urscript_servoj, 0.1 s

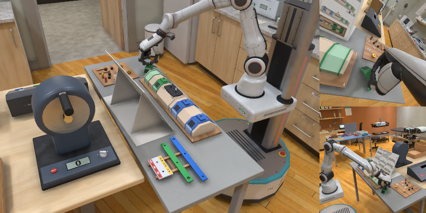R joints 48 16 104 28 41 -73, 540 -384 45, 0 1 -100, 98 -20 0, 0, tips 24 53 154, 26 75 156, 9 62 96, -14 57 86, -30 57 77. Torso joints 321. Base. Camera 1107 1013 825, -34 -73 -59, -91 41 2
servoj([0.8311, 0.2879, 1.8078, 0.4834, 0.7114, -1.2807])
rq_move(255)
set_thumb([0.024, 0.053, 0.154])
set_index([0.026, 0.075, 0.156])
set_middle([0.009, 0.062, 0.096])
set_ring([-0.014, 0.057, 0.086])
set_little([-0.030, 0.057, 0.077])
set_torso([0.321])
set_base([0.000, 0.000, 0.0000])

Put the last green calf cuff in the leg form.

servoj([0.8322, 0.2803, 1.8014, 0.4669, 0.7257, -1.2712])
set_thumb([0.025, 0.060, 0.152])
set_index([0.028, 0.069, 0.153])
set_middle([0.009, 0.062, 0.092])
set_ring([-0.014, 0.058, 0.082])
set_little([-0.030, 0.058, 0.074])
